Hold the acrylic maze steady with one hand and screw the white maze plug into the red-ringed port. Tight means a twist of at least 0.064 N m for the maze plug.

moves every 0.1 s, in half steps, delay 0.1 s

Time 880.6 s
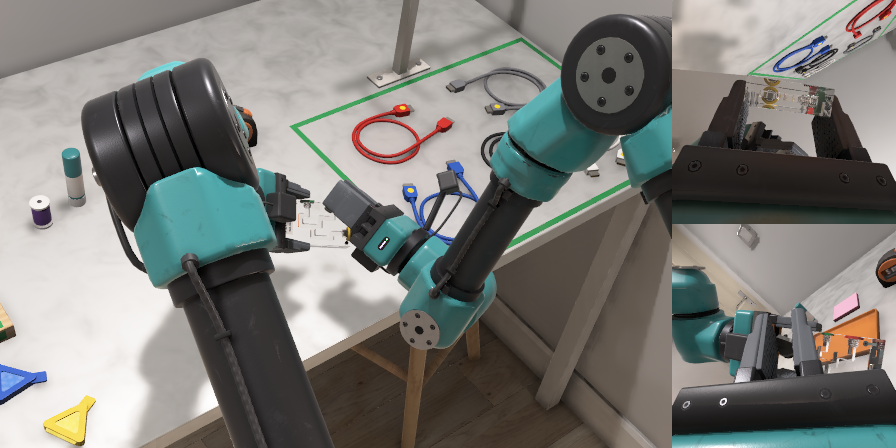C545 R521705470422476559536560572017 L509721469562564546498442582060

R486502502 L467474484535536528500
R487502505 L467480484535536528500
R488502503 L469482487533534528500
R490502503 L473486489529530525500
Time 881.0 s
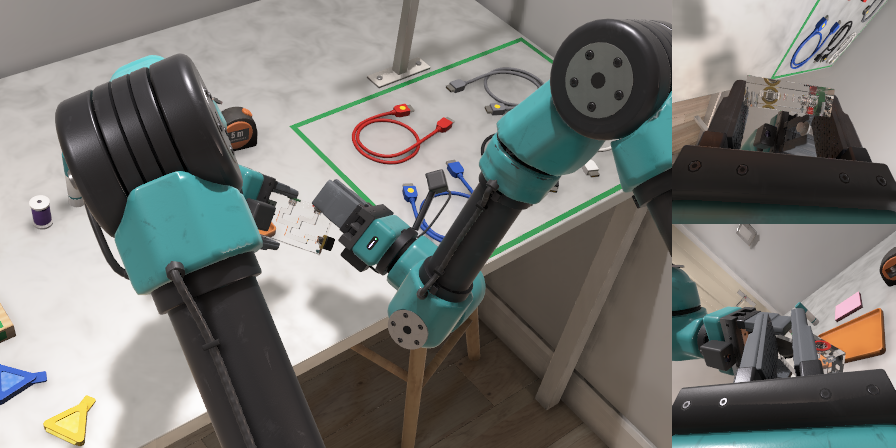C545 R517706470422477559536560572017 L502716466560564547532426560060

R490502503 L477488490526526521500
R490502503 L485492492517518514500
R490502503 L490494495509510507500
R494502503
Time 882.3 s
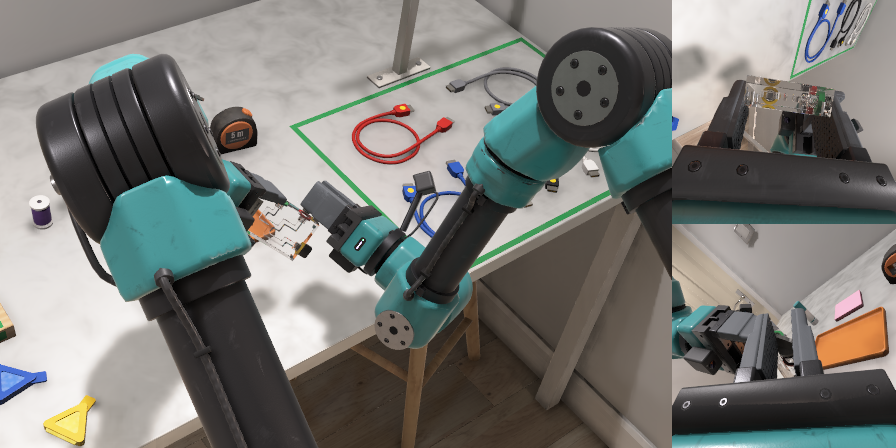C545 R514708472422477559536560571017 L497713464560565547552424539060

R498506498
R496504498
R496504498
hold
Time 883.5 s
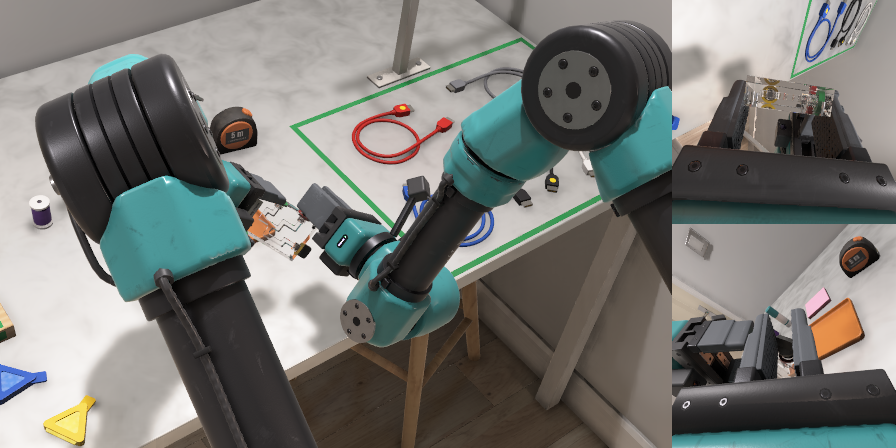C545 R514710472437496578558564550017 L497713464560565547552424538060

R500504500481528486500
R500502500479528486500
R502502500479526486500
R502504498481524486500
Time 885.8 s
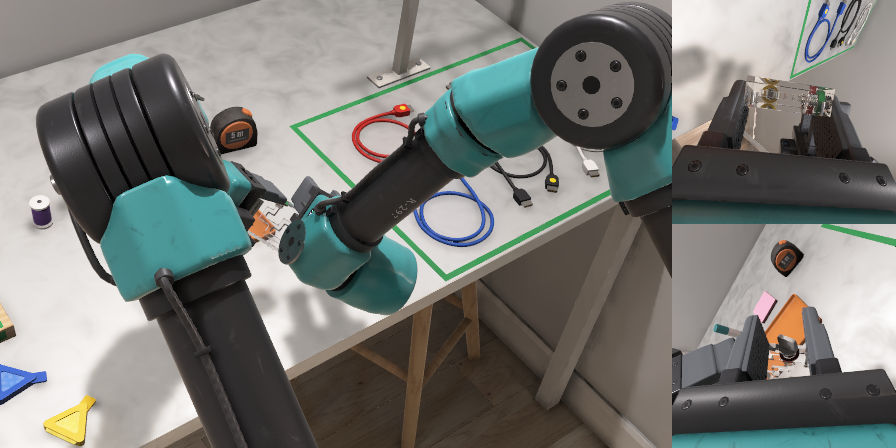C545 R515710472468531590581557509034 L497713464560565547552424539060

R502498502479476488500
R502496502479474486500
R502496502479472486500
R500498500481470488500
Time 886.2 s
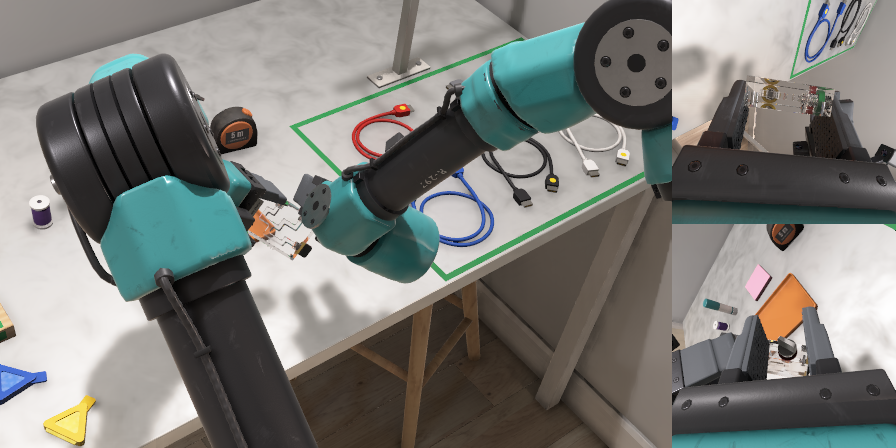C545 R515709473457546578585551516034 L497713464560565547552424539060

R500496500483470488500
R500496498483468488500
R502498498483468490500
R500500498483468490500
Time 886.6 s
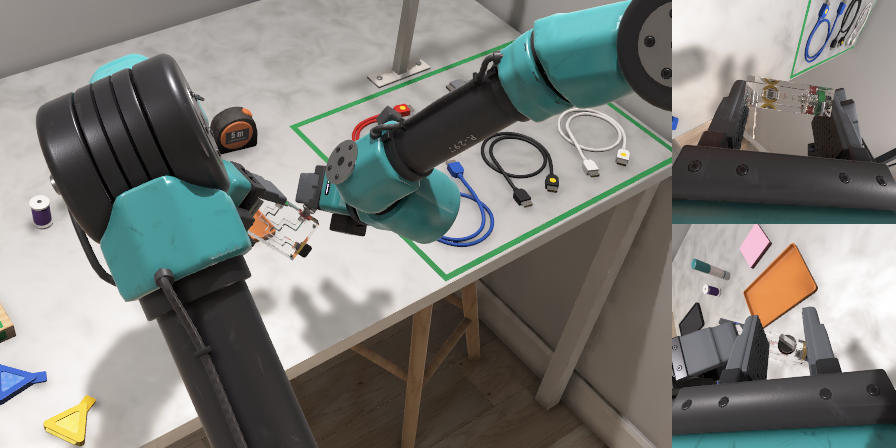C545 R515709473447559560584546529034 L497713464560565547552424539060

R498498498485468490500
R500500498487468491500
R500500498489466493500
R500502498489466493500
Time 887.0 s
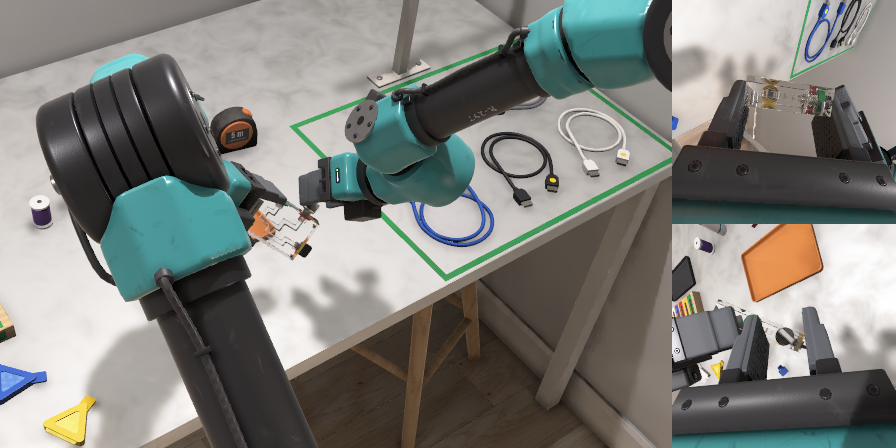C545 R515709472439569539578544544034 L497713464560565547552424539060

R498502496489466493500
R498502496489466493500
R498502496488466495500
R498504496488466495500
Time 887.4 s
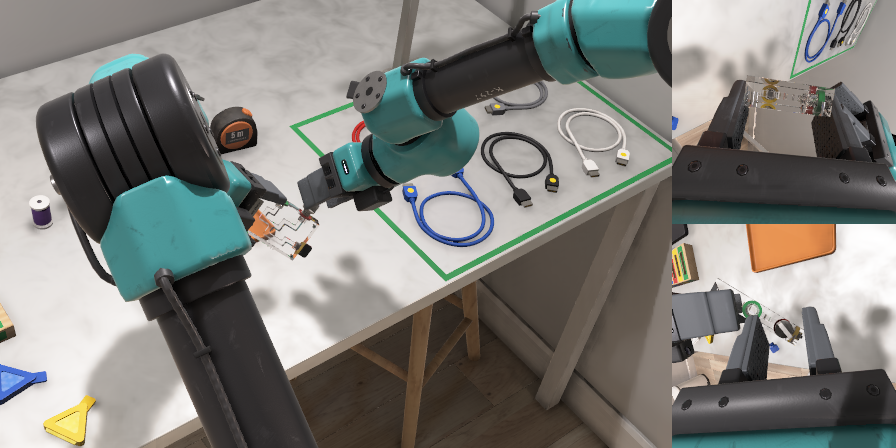C545 R515709471436575517568544559034 L497713464560565547552424539060

R498504496490464495500
R498504496490464497500
R498504496490466497500
R498506496490466497500
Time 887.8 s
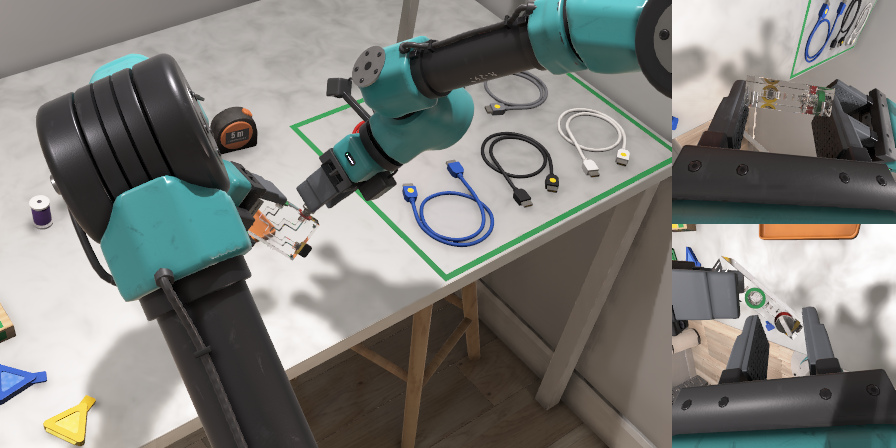C545 R515710470437578494552547571034 L497713464560565547552424539060

R498506498490466497500
R498506498492466499500
R498504496492468499500
R498504498494474499500
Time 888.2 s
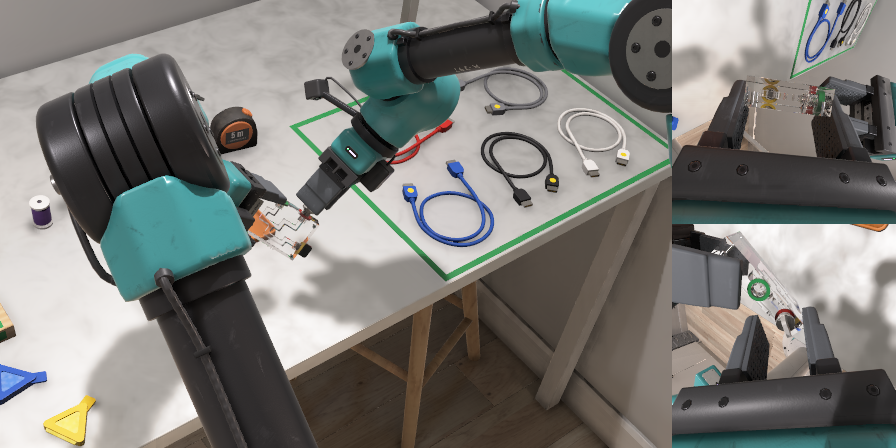C545 R515711470443578473533552579034 L497713464560565547552424539060

R498504498496482500500
R498502498496490500500
R500500500498496500500
hold
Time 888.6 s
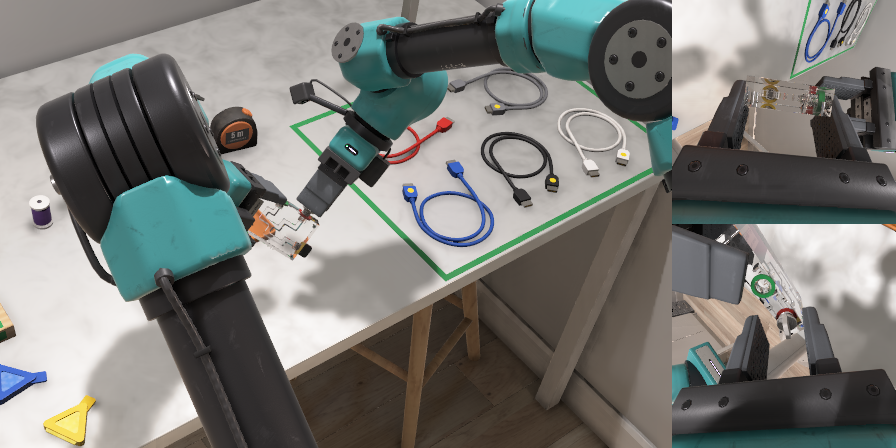C545 R514711469448577462522555581034 L497713464560565547552424539060

R500500500
hold
R498502500500500500490
hold
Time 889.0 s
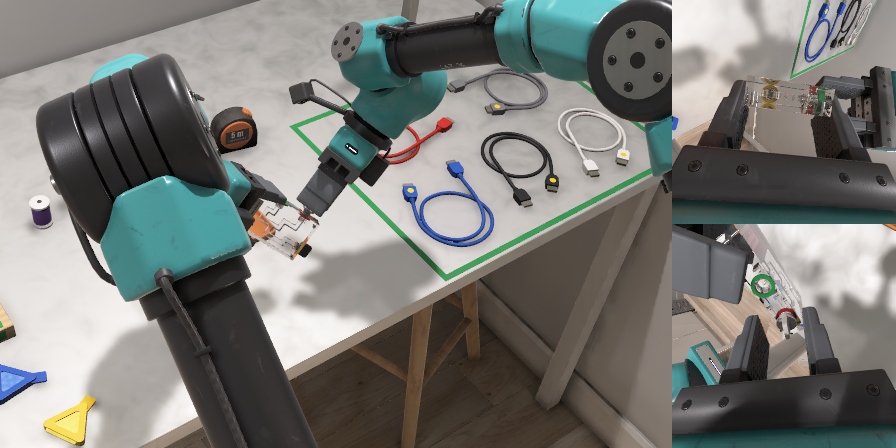C545 R514711469448577462522555581032 L497713464560565547552424539060

R500504500500498502500
R500506500
R500506500500498500476
hold
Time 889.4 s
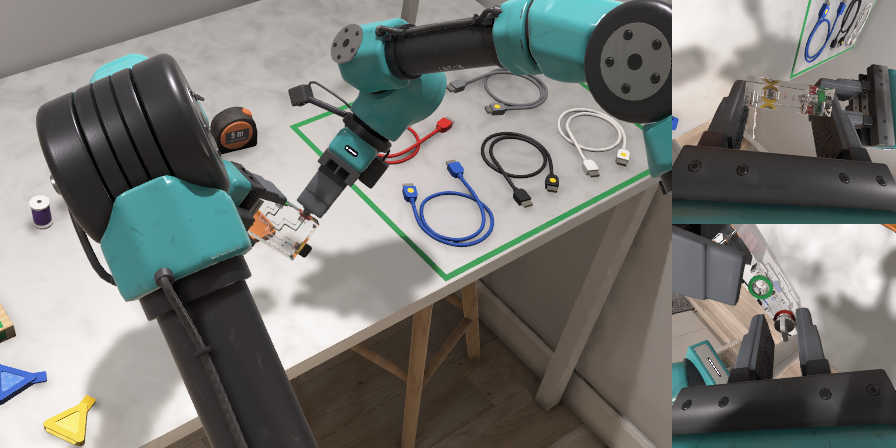C545 R514713469448576461520555581020 L497713464560565547552424539060

hold
hold
hold
hold
R500500500489518493500
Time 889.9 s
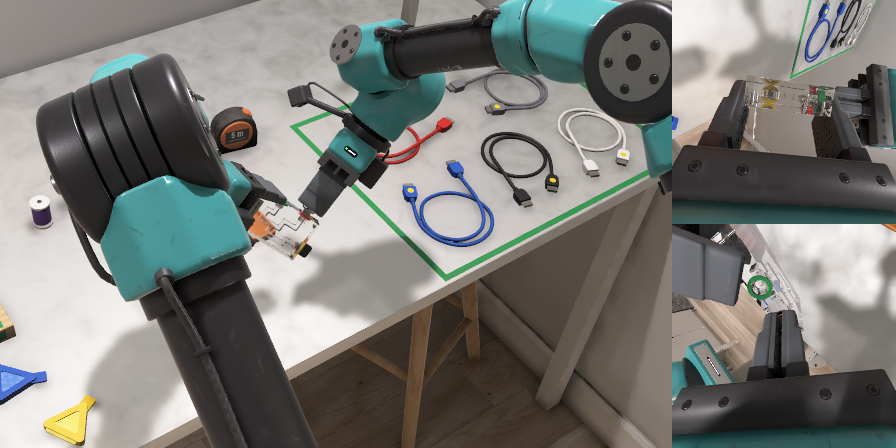C545 R514713469448576461520555581003 L497713464560565547552424539060

R500500500466550476500
R500500500450572462500
R500500500446578460500
R500500500444580460500
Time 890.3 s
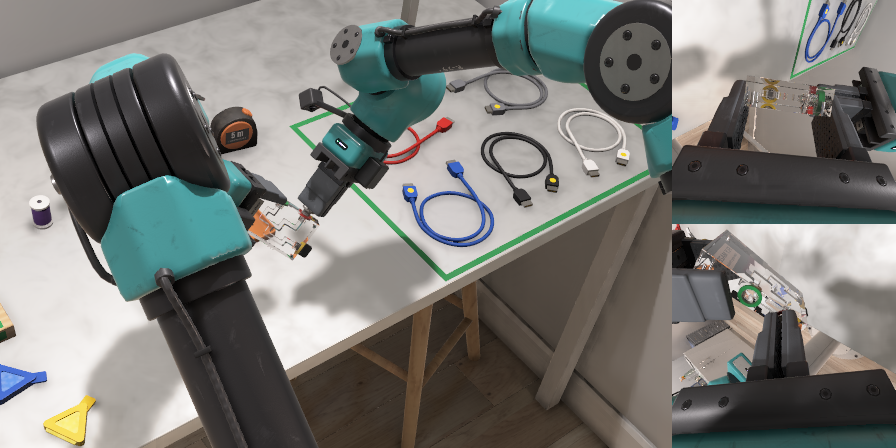C545 R514713469448576461552564556003 L497713464560565547552424539060

R500500500444580460500
R500500500446580460500
R500500500446580460500
R500500500444580460500
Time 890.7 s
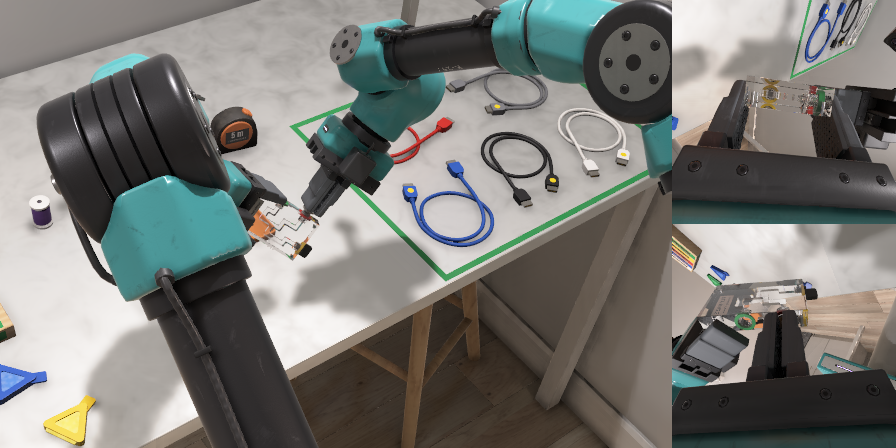C545 R514713469448576461585552487003 L497713464560565547552424539060

R500500502444580458500
R500500500444580458500
R500500500446580460500
R500500500444580460500
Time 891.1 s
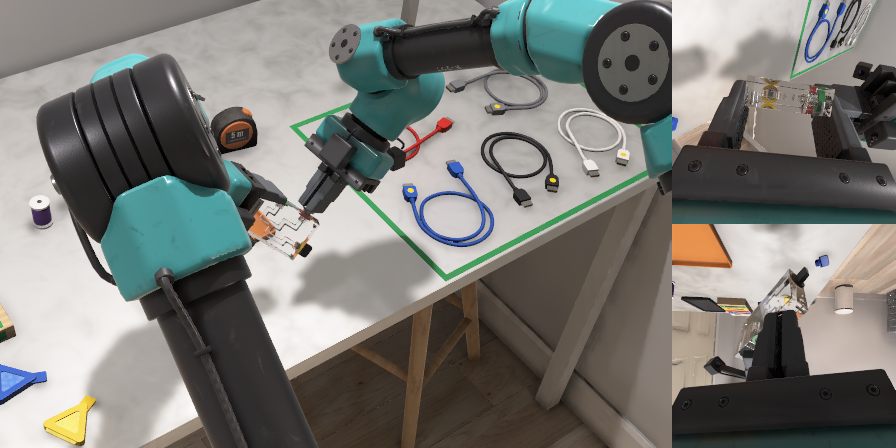C545 R514713469448576461567508426003 L497713464560565547552424539060

R500500500453566465521
R500502500474538479500
hold
hold
